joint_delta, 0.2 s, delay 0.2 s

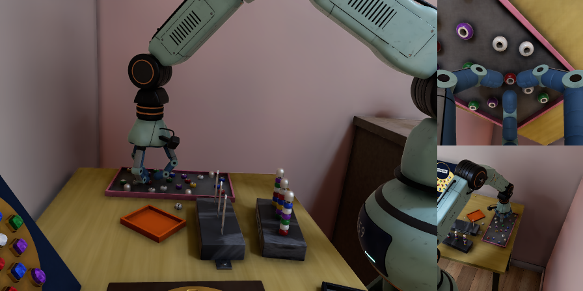R joints 8 44 86 1 43 -29, 545 -85 840, -1 0 -100, 94 34 -1, 19, tips 0 -18 133, 15 8 133, -15 8 133. Torso joints 271. Base. Camera 344 601 1150, 6 -95 -29, -99 -9 9

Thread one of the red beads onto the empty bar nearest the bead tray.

R500508499500494500501i499499500m500500500 B500500500
